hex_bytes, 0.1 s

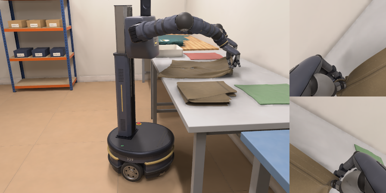R 536 356 1571, 2 100 -1, 96 -2 -27, 0, tips 16 39 125, 21 49 125, 9 51 127, -12 46 121, -27 88 110. L 626 355 1880, 2 100 -1, -96 2 28, 0, tips 21 -41 125, 23 -54 127, 5 -45 125, -13 -47 121, -28 -49 109. Base. Camera 1230, 0 33 94, 100 1 0

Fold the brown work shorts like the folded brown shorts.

80288682182B7FB804FFF8008008008008008008008008008008008008008008008007868227D581A7E1FFF800800800800800800800800800800800800800800800800800800
